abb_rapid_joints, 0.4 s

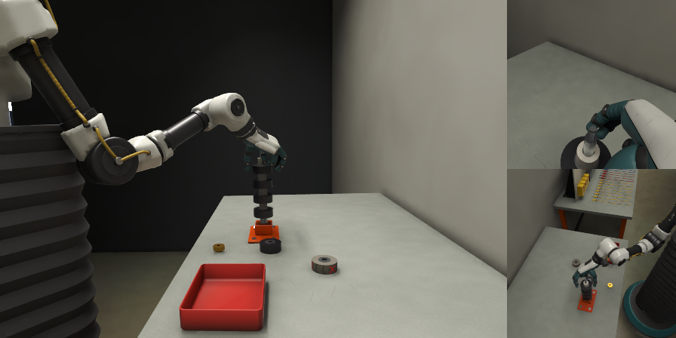R joints 20 5 95 0 -69 48, 584 -252 212, 29 38 -88, 79 -62 0, 73, tips 15 3 124, 24 91 125, 7 91 126, -10 40 65, -22 40 58. Torso joints 462. Base. Camera -146 -886 344, 73 67 -14, 67 -74 -3
MoveAbsJ [19.8,4.5,94.9,0.1,-69.5,48.0], vmax, fine, tool0;
g_MoveTo 73.1;
Set_thumb [14.5,2.8,124.3];
Set_index [24.2,90.9,125.4];
Set_middle [6.6,90.9,125.5];
Set_ring [-9.7,40.4,65.4];
Set_little [-21.5,39.8,58.2];
Set_torso [462.2];
Set_base [0.0,0.0,0.0];

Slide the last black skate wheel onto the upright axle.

MoveAbsJ [16.4,9.7,99.3,4.8,-70.4,49.2], vmax, fine, tool0;
g_MoveTo 73.8;
Set_thumb [14.6,2.9,124.3];
Set_index [24.2,91.7,125.3];
Set_middle [6.6,91.0,125.5];
Set_ring [-9.8,40.4,65.7];
Set_little [-20.7,38.8,59.7];
Set_base [0.2,0.0,0.0];
